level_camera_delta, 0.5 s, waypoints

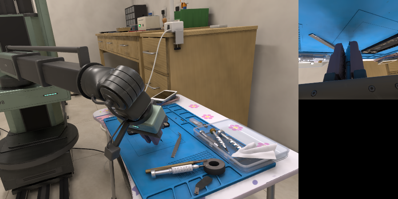R -7 256 456, 28 84 46, -85 0 52, 10. Camera 303, -2 33 94, 100 7 0

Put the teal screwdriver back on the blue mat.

R495520491476500514499
